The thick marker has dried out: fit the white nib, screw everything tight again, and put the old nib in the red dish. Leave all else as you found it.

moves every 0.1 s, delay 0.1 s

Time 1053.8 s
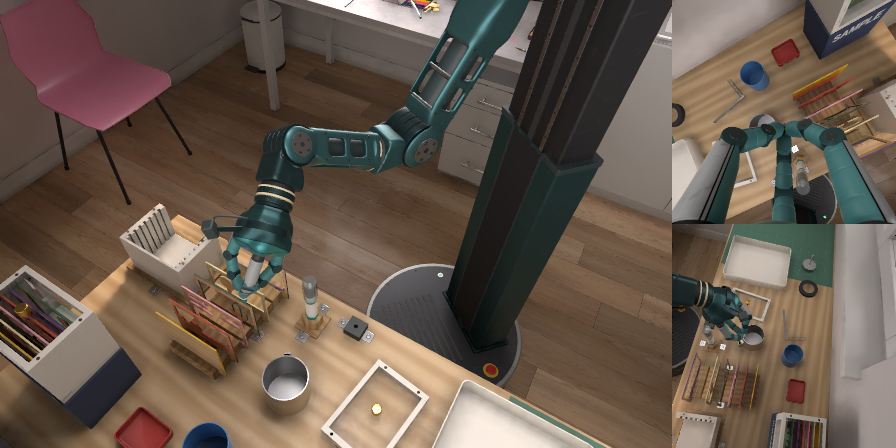C549 R459668357465588468495532595002t500491651i509505652m492504652e532644425

R516500479499495500500t501510495i491488493m508494495 B500500476
R516500480499495500500t501510494i490488492m508494495 B500500477
R516500480500495500500t501511494i490488492m508494495 B500500477
R516500480500495500500t501511494i490488492m508494495 B500500477
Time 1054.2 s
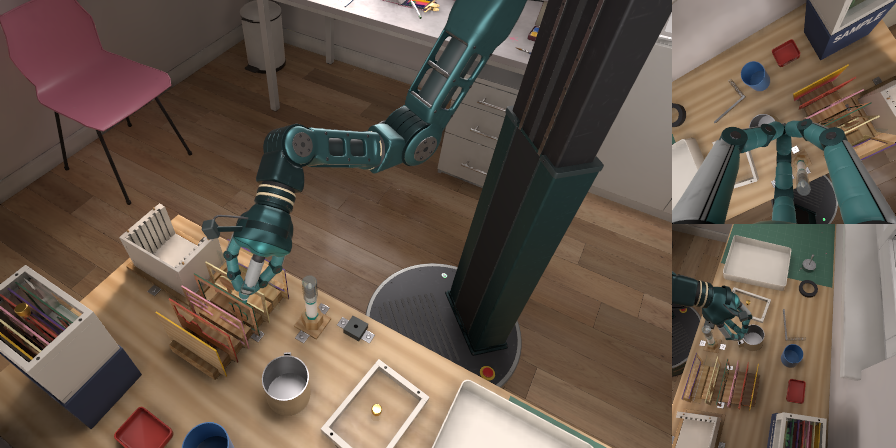C549 R459668357465588468495532594003t500490651i509505652m492504652e531644426

R515500480500495499500t501510494i490488492m508494495 B500500477
R515500480500495499500t501510494i490488492m508494495 B500500477
R515500481500496500500t501510494i490488492m508494495 B500500478
R514499481500496500500t501511494i490488492m508494495 B500500478
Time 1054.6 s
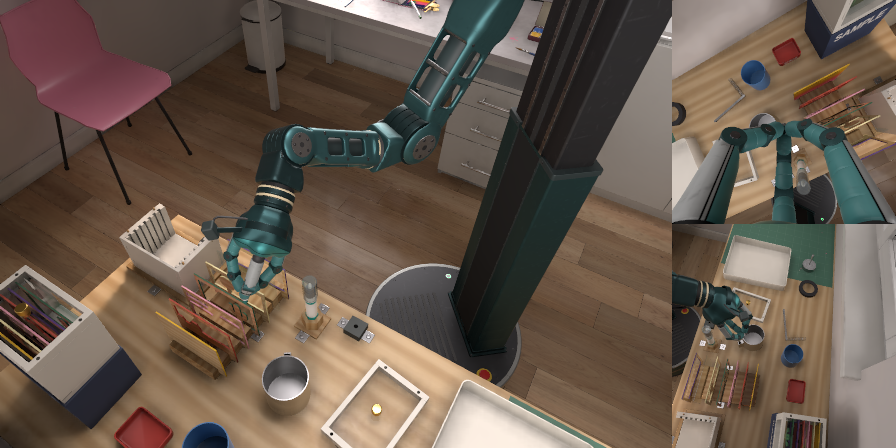C549 R459668357466588468495532595003t500490651i509505652m492504652e531643426

R515499481500495500500t501511494i490488492m508494495 B500500478
R515500481500495500500t501511494i491488492m508494495 B500500478
R514500481500496500500t501510495i491488493m508494495 B500500479
R514499481499496500500t501510495i491488493m508494495 B500500479
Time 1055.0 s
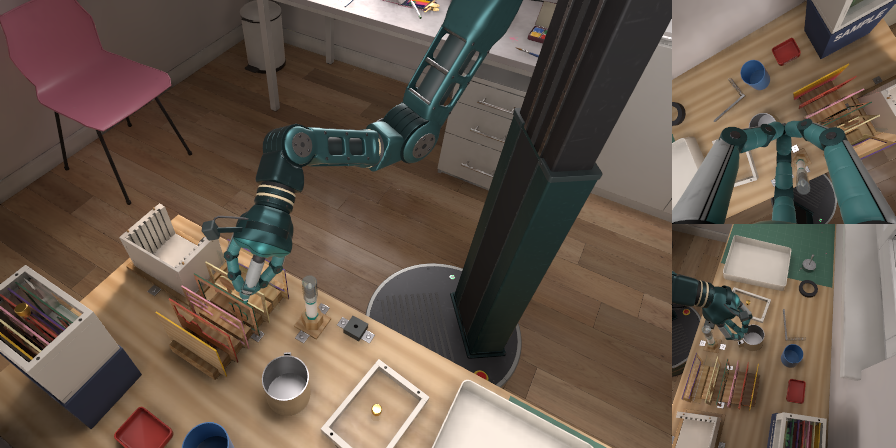C549 R460668357466589468495532595003t500490651i509505651m492504652e530643427

R514500482499496500500t501511494i490488492m508494495 B500500480
R514501483500496500500t501511494i490488492m508494495 B500500480
R514500483500496500500t501511494i490488492m508494495 B500500480
R513499483500496500500t501511494i490488492m508494495 B500500480
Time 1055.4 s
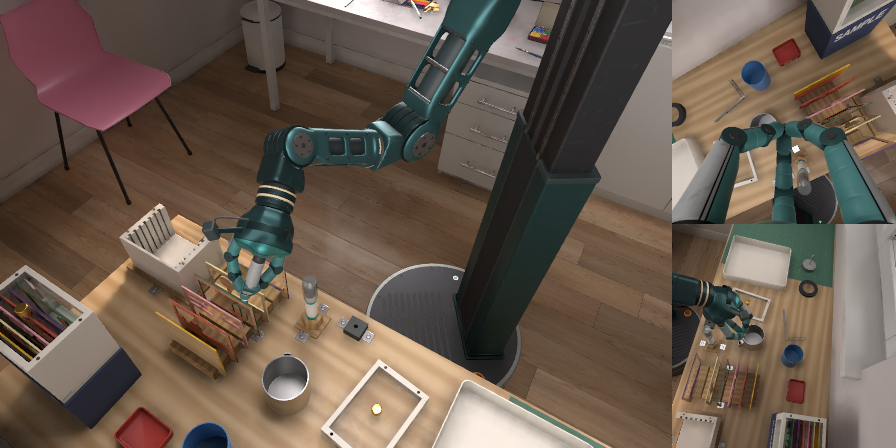C549 R460668357466588468495532595003t500490651i509505651m492504652e530643427

R513500483500496500500t501511494i490488492m508494495 B500500481
R513500484500496500500t501511494i490488492m508494495 B500500481
R513500484500496500500t501511494i490488492m508494495 B500500481
R512500484500496500500t501511494i490488492m508494495 B500500482
